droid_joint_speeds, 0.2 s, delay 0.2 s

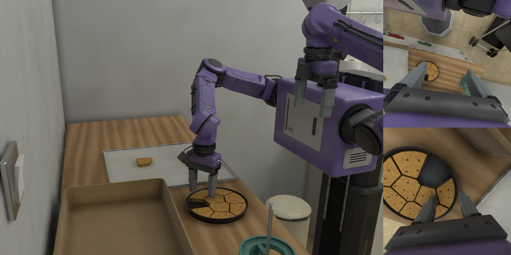R joints 110 10 66 87 85 86 7, 487 19 31, 2 -2 -100, 62 -79 2, 55. L joints 156 61 79 125 91 140 -164, 260 200 318, 0 0 -100, 0 100 0, 94. Torso joints 688. Base. Camera 866 954 566, -33 -89 -32, -94 34 1

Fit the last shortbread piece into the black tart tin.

[0.08, 0.02, 0.04, 0.00, 0.04, 0.08, -0.06, 0.28, 0.00, 0.00, 0.00, 0.00, 0.00, 0.00, 0.00, 0.00, 0.000, 0.000, 0.000, 0.00]
